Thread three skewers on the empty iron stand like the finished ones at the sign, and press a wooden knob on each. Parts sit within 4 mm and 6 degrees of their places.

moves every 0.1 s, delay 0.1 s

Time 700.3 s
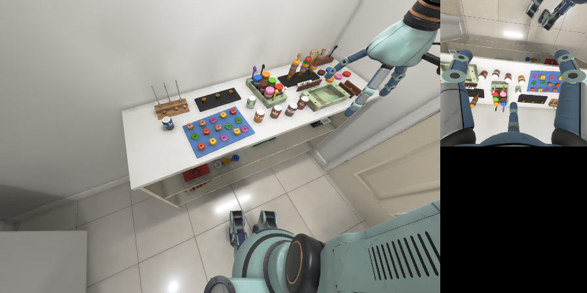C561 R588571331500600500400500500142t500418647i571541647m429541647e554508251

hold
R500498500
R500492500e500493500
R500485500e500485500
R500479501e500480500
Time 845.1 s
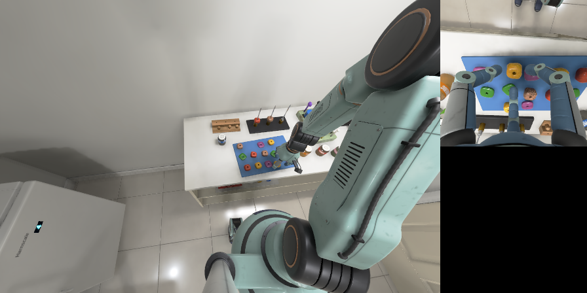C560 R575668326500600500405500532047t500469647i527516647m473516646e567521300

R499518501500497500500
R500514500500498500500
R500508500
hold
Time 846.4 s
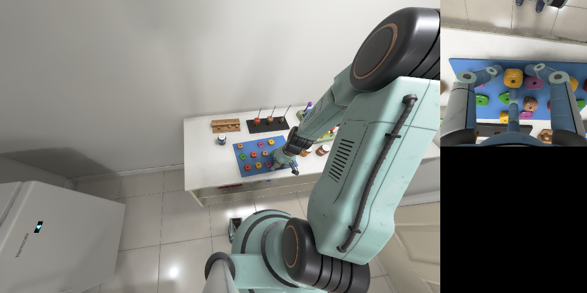C560 R574674326500600500404500528043t500471647i526515647m474515646e568527306

Rt500505500i495497500m503498500
Rt500505500m503498501
Rt500505500i495497500m503498501
Rt500501500i499499499m504498500
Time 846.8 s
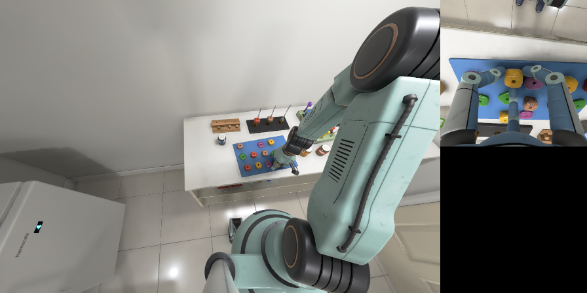C560 R574674326500600500404500528034t500477647i522513647m477513647e568527306

Rt500499500m505497500
Ri499499499m505497500
Rt500502499i497498499m502499499
Rt500507498i493496498m504497498
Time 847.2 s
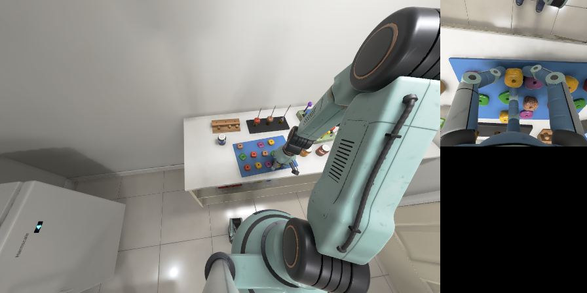C560 R574674326500600500404500528032t500476647i522513647m481511647e568527306

Rt500508497i492495497m505496496
R500498500t500505498i495497498m503498498
R500494500
R501488502t500504499i496496498
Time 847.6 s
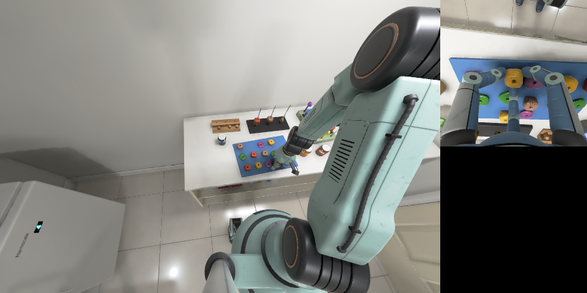C560 R574674326500600500404500528029t500478646i520513646m481511646e568527305

R502481507
R505477517500501500500
R508476528500502500500
R510476536500502500500
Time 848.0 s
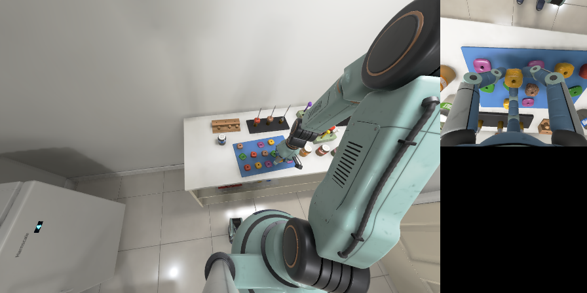C560 R576666331500600500404500529029t500478647i521512646m481511646e567522301

R511475541500502500500
R511476542
R511476543500501500500t500505498m504497498
R512476543500502500500
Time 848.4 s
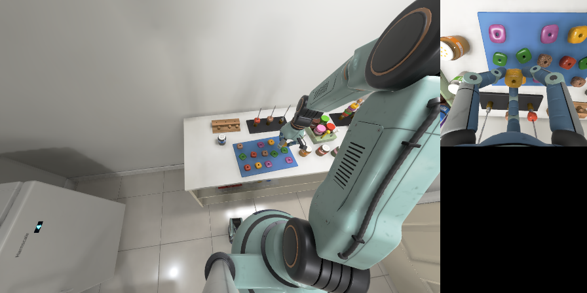C560 R580655349500600500405500531029t500478647i521512646m481511646e567521299

R512476543500502500500i495496498
R511476543500502500500i495495498
R511477543501502500500
R511476543501502499500
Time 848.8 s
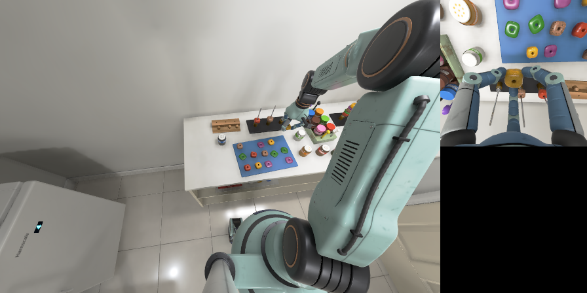C560 R585644367500600499406500534029t500478647i521512646m481511646e568524303

R512476542
R511477541500502500500t500506498m504496499
R510479538i494495497m505496498
R509483533501501500500
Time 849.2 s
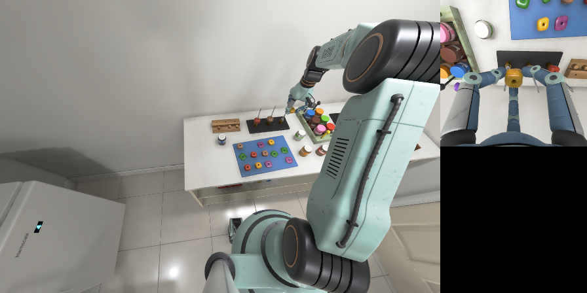C560 R590634386500600499407500537029t500478647i521512646m481511646e570531310

R507486526501501500500
R505490518
R503494511
R501497505
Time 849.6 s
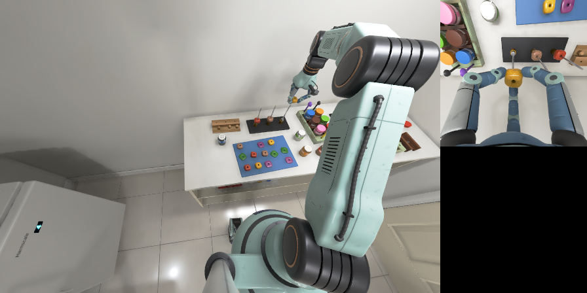C560 R593629395500600500407500538029t500478647i520512646m481510646e572539315

R500499502
hold
hold
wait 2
R500506499
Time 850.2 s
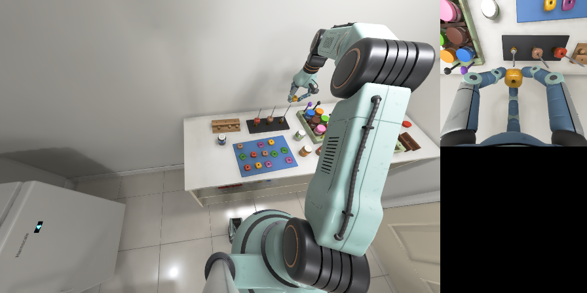C560 R593628396500600500407500538029t500478647i520512646m481510646e572540316

R500511498
R500514498
R501514499
R500513500
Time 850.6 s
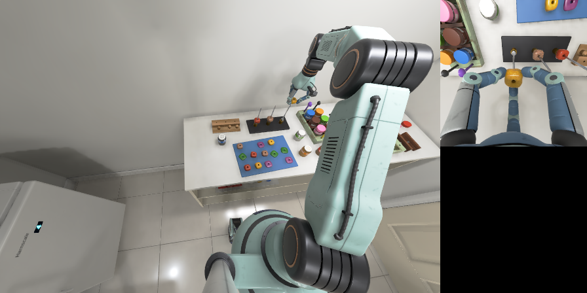C560 R593632396500600500407500538029t500478647i520512646m481510646e572540316

R500511500
R500510500
R500510500
R500513500
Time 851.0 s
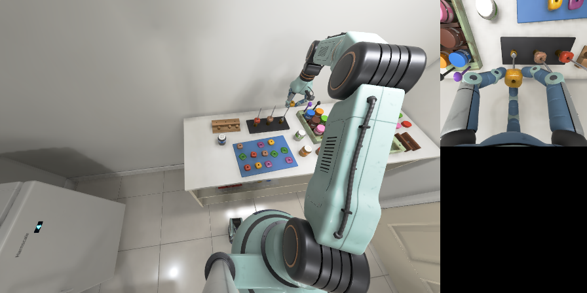C560 R593637396500600500407500538029t500478647i520512646m481510646e572542317

R500517500i495495498m504496498
R500523500
R500528500
R500530500
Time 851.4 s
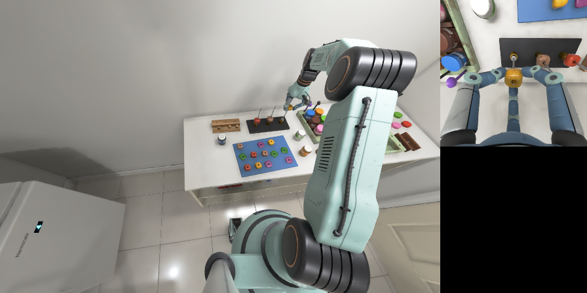C560 R593645396500600500407500538029t500478647i521512646m481510646e573545319

R500530500t500505498i497496499m502498499
R500525500
R500520500
R500513500t500506498
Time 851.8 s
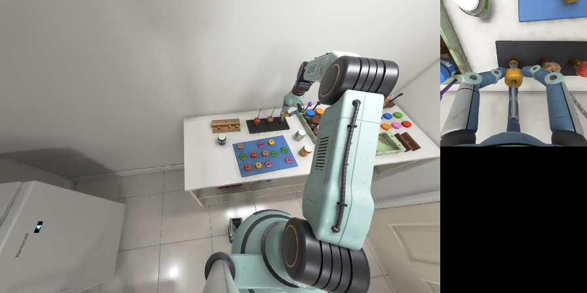C560 R593657396500600500407500538029t500478647i521512647m481510646e574551322

R500507500
R500502500
hold
hold
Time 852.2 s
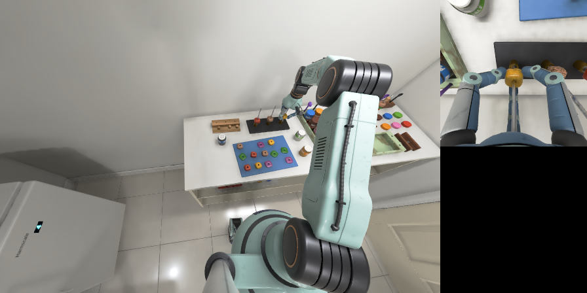C560 R593661396500600500407500538029t500478647i521512647m481511646e574553323

R500500500
Rt500504498i497497498m501498499
Rt500501500i499499500m500499500
Rt500499500i501501500m499501500
Rt500497500i503501500m497502500
Rt500495500i505502500m496503500
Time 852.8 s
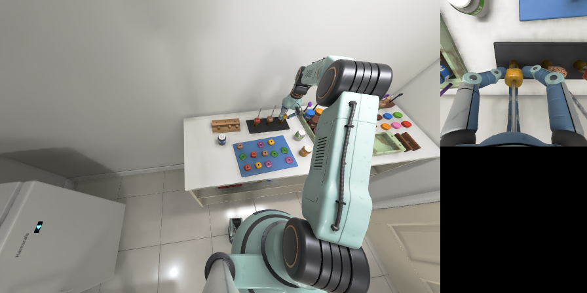C560 R593661396500600500407500538031t500477647i522513647m480511646e574553323

Rt500492500i506503500m494503500
Rt500494500i503502500m495503500
Rt500497500
hold
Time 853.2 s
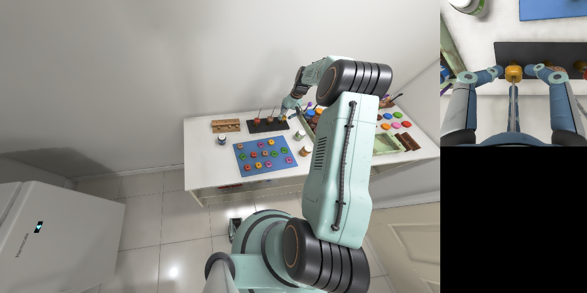C560 R593661396500600500407500538044t500470647i527515647m475514646e574553323

hold
R500499500
R500493500
R500485499
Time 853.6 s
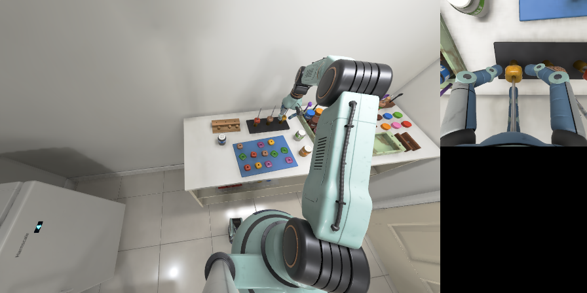C560 R593661396500600500407500538046t500469647i527515647m473515646e574553323

R500476498
R500469497
R500462496
R499459494
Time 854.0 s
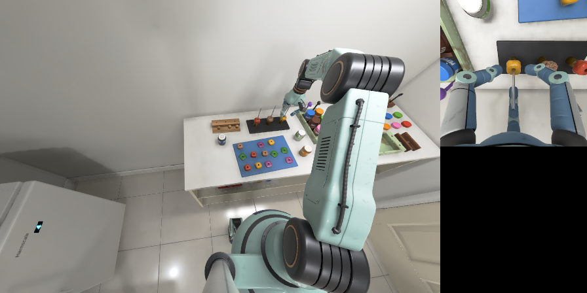C560 R593651395500600500407500538046t500469647i527515647m473515646e573548320

R499461492
R499465490
R499473489
R499481489
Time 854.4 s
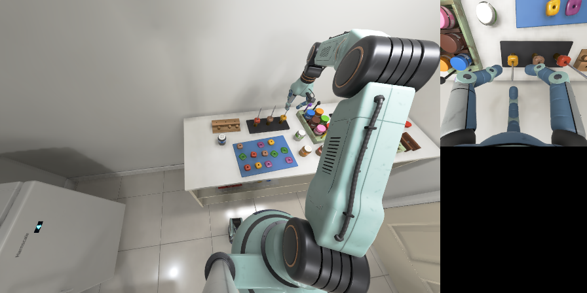C560 R593635392500600500407500538046t500469647i527515647m473515646e572538314

R499491492
R500497496
R500501498
hold
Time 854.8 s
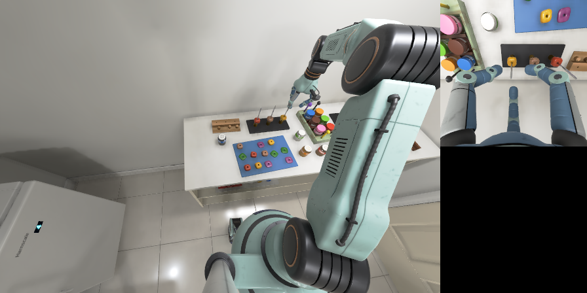C560 R593630388500600500407500538046t500469647i527515647m473515646e571533311

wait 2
Rt500498500i502501500m498501501
Rt500485504i512507503m487507504
Rt500470504i528517504m471517504
Rt500457500i538522500m462522500
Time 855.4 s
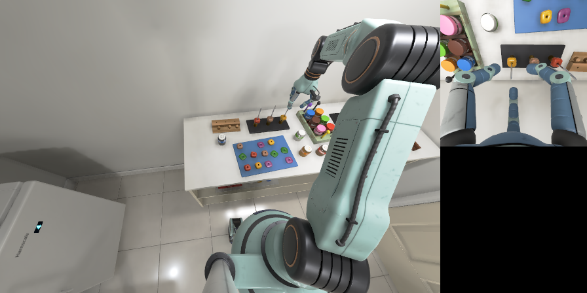C560 R593630388500600500407500538061t500461649i533519649m467519649e571533311

Rt500466497i533519496m468519496
Rt500477495
Rt500490497
Rm497502499
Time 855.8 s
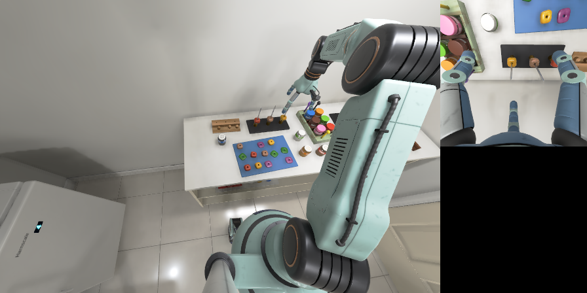C560 R593630388500600500407500538142t500420647i569540647m431540647e571533311

Rt500499500
hold
R500502496t500513500i489494500m511494500
R499506489500498500500
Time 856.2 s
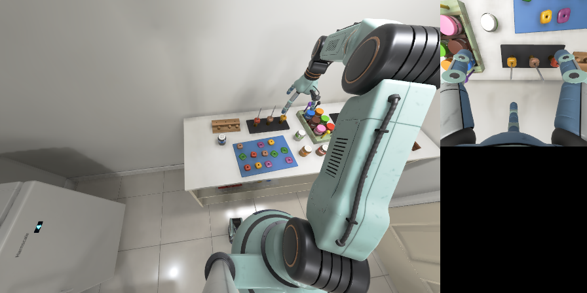C560 R593630388500600500407500538142t500418647i571541646m429541647e571533311

R498511480500495500500t500511500i490494500m509494500
R498515472500494500500t500507499i491494499m509495499
R497519466500493500500t500506500i490494500m510494500
R497522461500491500500t500505500i490494500m510494500
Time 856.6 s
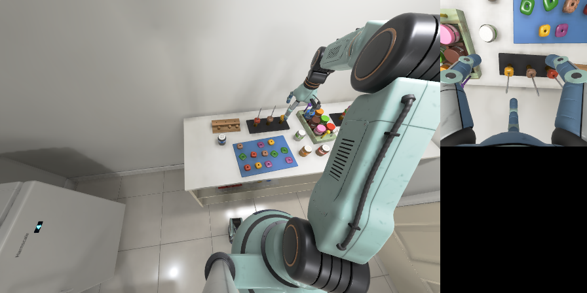C560 R592635378500600500405500531115t500433647i556532646m443533647e570529307

R496524458500490500500t500506500i489494500m510494500
R496525457499490500500t500507500i489494500m510494500
R496529459499490500500t500508500i489494500m510494500
R497534464500490500500t500509500i489494495m510494496
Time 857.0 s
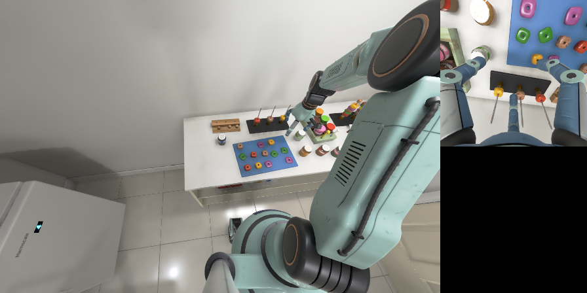C560 R590646360500600500401500517091t500441647i543525647m456526647e570523301

R498536472500491500500t500509500i490494491m510494492
R498538479499491500500t500509500i489494487m511494488
R499535488499492500500t500509498i496498494m505497494
R500529494500494500500t500512492i496498494m504498494
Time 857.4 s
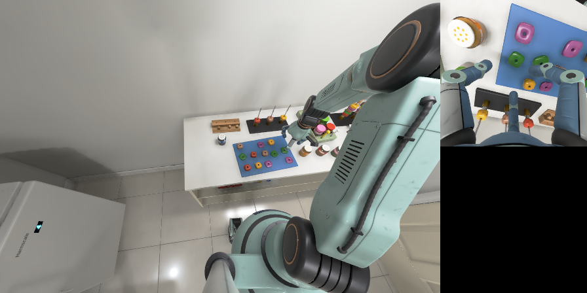C560 R589662349500600500400500503062t500452647i530517636m469518637e572525303

R500520497500496500500t500512489m503498496
R499512499t500511489i500500499m501499499
R499506500500499499500t500507498i496498498m504498498
Rt500498503i500499500m501500499
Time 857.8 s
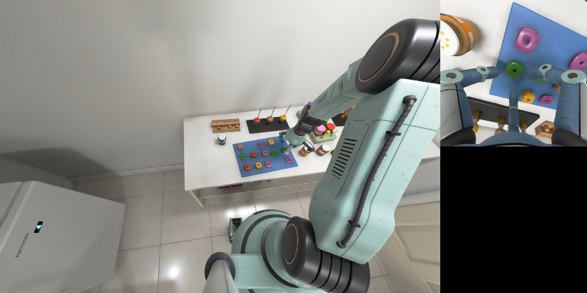C560 R589670348500600500400500498049t500467635i528516633m472516634e574531308

Rt500500499
Rt500501498i499500500m501500499
Rt500504497i496498498m504497498
Rt500501497i501501500m499500500
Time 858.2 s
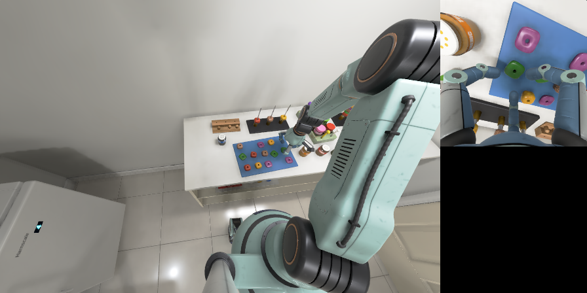C560 R589670348500600500400500498046t500468635i526515632m474515632e574531308

hold
hold
R500506499
R499513498500500501500
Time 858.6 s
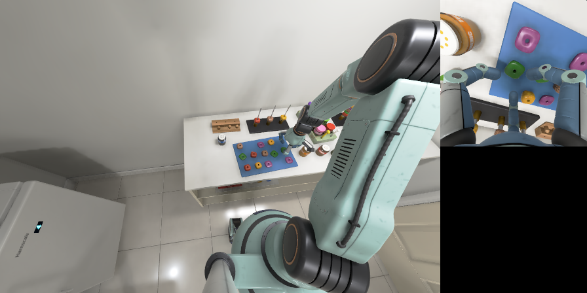C560 R589670348501600500400501498047t500468633i527516632m473515632e574531308

R499519498
R500521499
R500516500
R500509500
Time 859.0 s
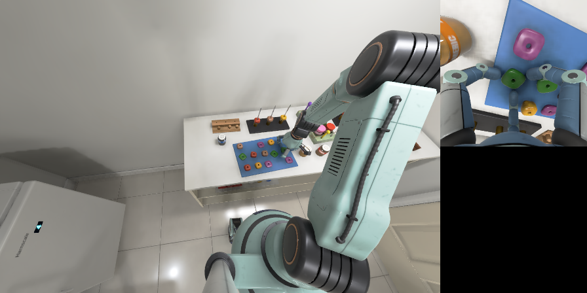C560 R589678347500600500400500498047t500468633i527516632m473516632e575536312

Rt500500501
Rt500500501i500500501
hold
Rm500500501
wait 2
Rt500504501i496497501m504498501
hold
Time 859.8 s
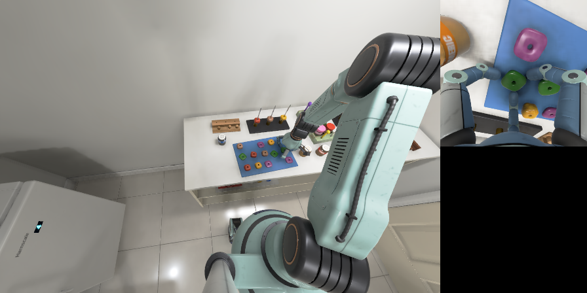C560 R589678348500600500400500498047t500468632i527516632m473516632e576537313

Rt500504500
Rt500506500i496498500m505498500
Rt500506500i496498500m505497500
Ri496498500
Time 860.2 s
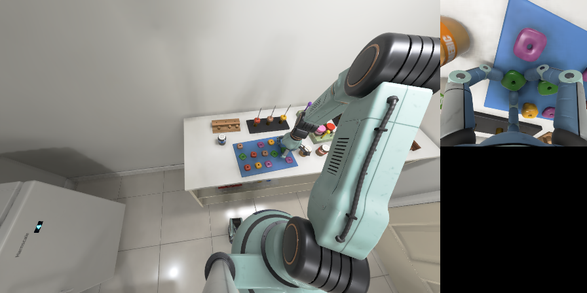C560 R589678348500600500400500498038t500474633i524514632m476514632e576537313

R500503500t500503500i496498500m504498500
Rt500500499i498499499m502499499
Rt500501498i496497497m505497497
Ri496498498
R500500500t500502499
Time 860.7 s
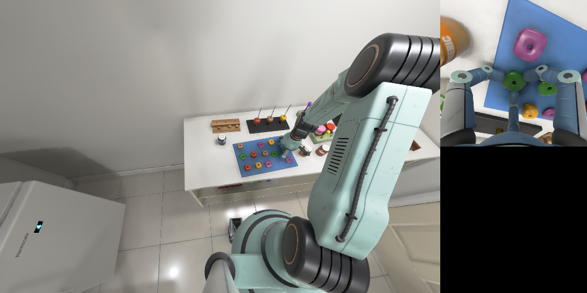C560 R589679348500600500400500498035t500475632i523513631m478512632e576537313

R500496500i496498499m504498499
R498488502
R496481505500502500500
R491476511500504500500
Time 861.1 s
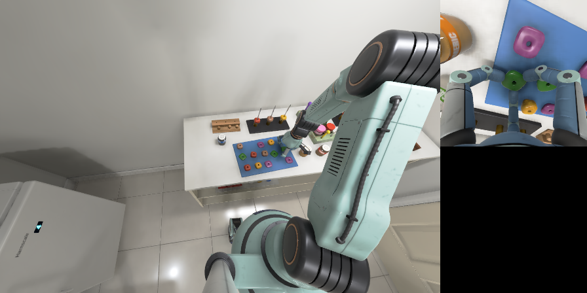C560 R588675348500600500400500498034t500475632i523512632m479512632e575535311

R484473520500506500500
R479471527500507500500
R476471530500508500500
R475470531500508500500
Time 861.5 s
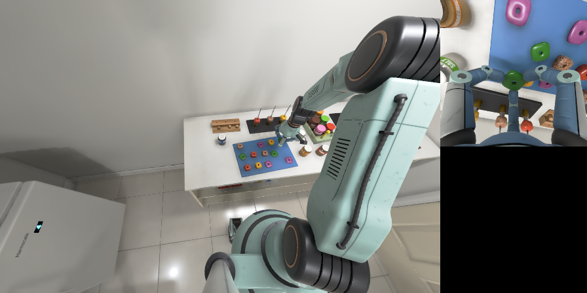C560 R581663357500600500400500507034t500475632i523512632m479512632e569530308

R475471531500508501500
R475471532500508501500
R475471532500508500500
R475471532500508500500
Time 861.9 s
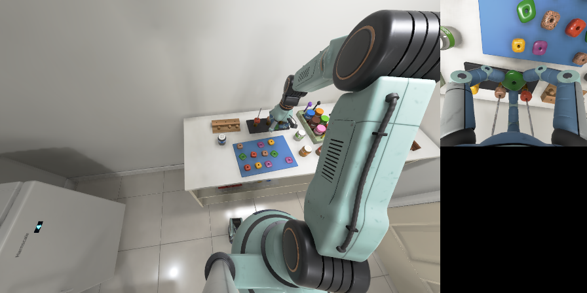C560 R570651371500600500402500520034t500475632i523512632m479512632e562528308

R474471532500508500500
R476473530500508500500
R478475528501508501500
R481479524501506501500
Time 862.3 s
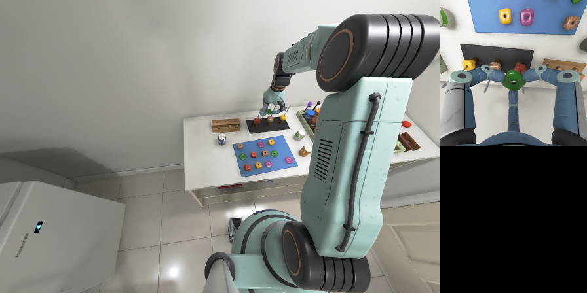C560 R560638384500600500405500531034t500475632i523512632m479512632e557530310

R485483519500504500500
R490488513500503500500
R494493508500502500500
R497497504
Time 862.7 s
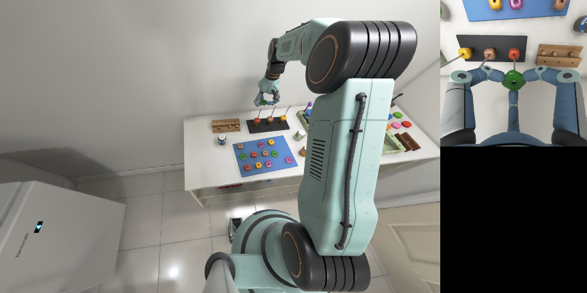C560 R554632392500600500407500537034t500475632i523512632m479512632e554532312

Rt500502500
hold
Rm504497498
hold
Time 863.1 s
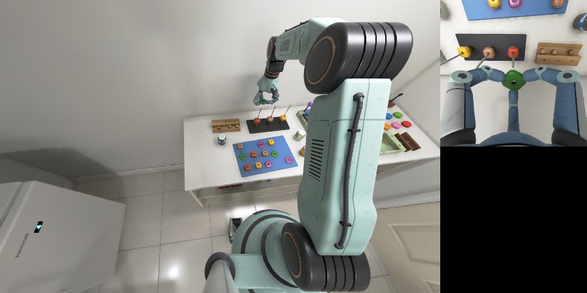C560 R553631392500600500407500538034t500475632i523512632m479512632e553533313

hold
R501507497
R502515495
R502517496
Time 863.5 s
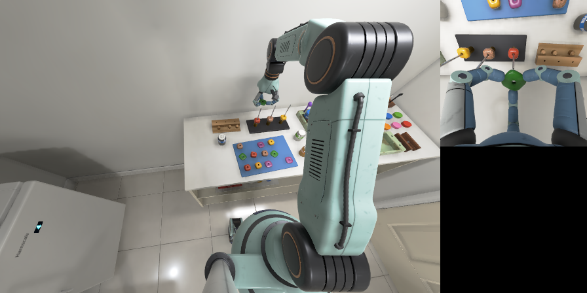C560 R554633391500600500407500538034t500475632i522512632m478511632e553533313

R501515498
R500512500
R500511500
R500511500
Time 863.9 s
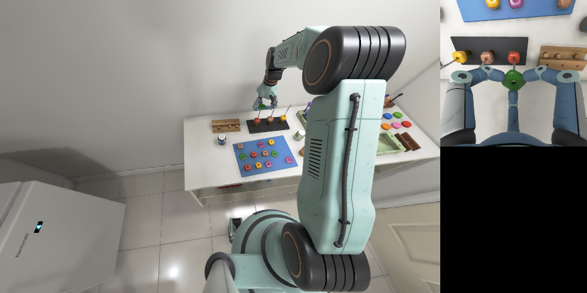C560 R554639391500600500407500538034t500475632i522512632m478511632e554534314

R500511500
R499514500
R499519500
R500527500
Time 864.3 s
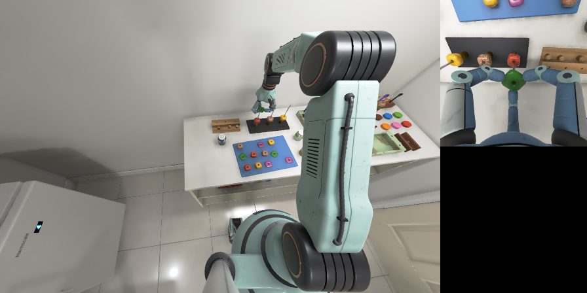C560 R554645391500600500407500538034t500475632i522512632m478511632e554537316

R500531500
R500529500
R500523500
R500515500i497497499m504499499
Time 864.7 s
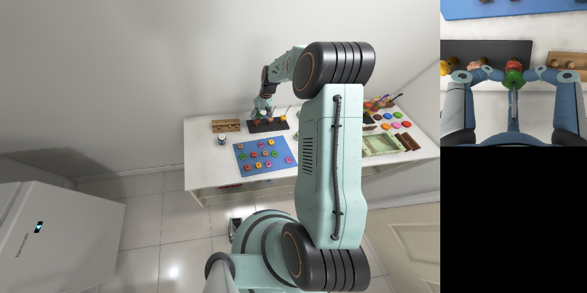C560 R554657391500600500407500538034t500475632i522512632m478511632e554542320

R500509500
hold
hold
hold
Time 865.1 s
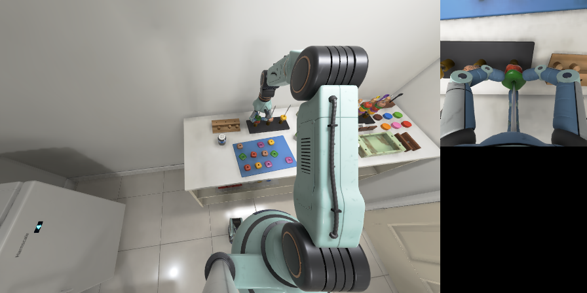C560 R554661391500600500407500538034t500475632i523511632m479512632e554545322

Rt500501499i498499499m502499499
Rt500500499i499500500m500499500
Rt500498500i502501500m498501500
Rt500496500i504502500m496502500
Rt500494501i505503501m494504500
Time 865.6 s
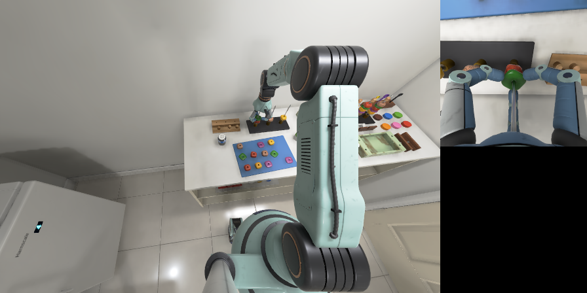C560 R554661391500600500407500538037t500474632i524512633m478512632e554545321

Rt500495500i503503500
Rm497502500
hold
Ri500501500
hold
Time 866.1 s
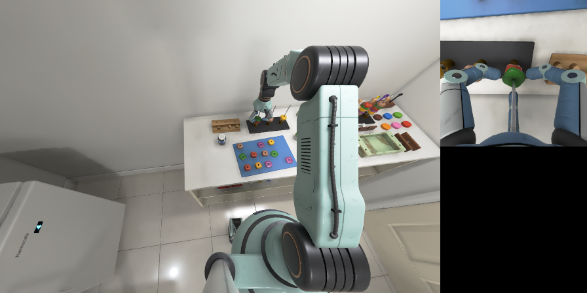C560 R554661391500600500407500538047t500468632i528515633m472516632e554545321

R500495500
R500487500
R500477498
R500468497
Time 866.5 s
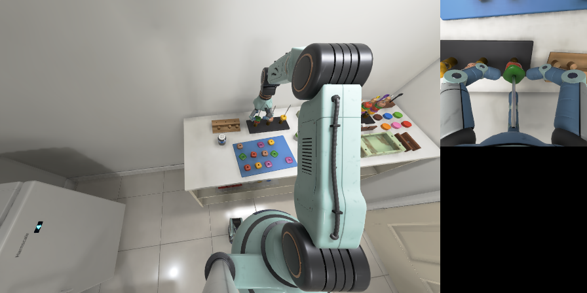C560 R554657391500600500407500538047t500468632i527516633m472516632e554543321

R500460494
R501454489500501500500
R502463478
R504482463
